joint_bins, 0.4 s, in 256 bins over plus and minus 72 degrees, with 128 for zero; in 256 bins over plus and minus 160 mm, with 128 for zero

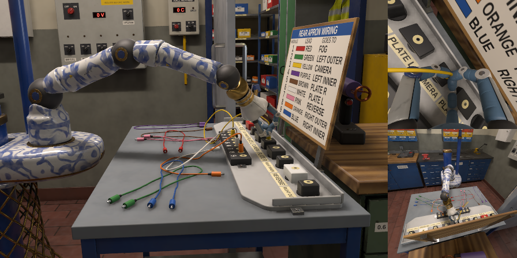R joints 17 62 0 48 42 44 20, 816 -107 924, 62 30 -73, 48 -88 5, 1, tips 0 -13 132, 2 1 131, -9 5 130. Torso joints 495. Base. Camera 518 -1267 1203, 3 97 -22, 100 -4 -3

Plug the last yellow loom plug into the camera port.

129 126 129 133 129 126 125 0 128 129 127 127 127 127 129 128 126 128 128 128 128
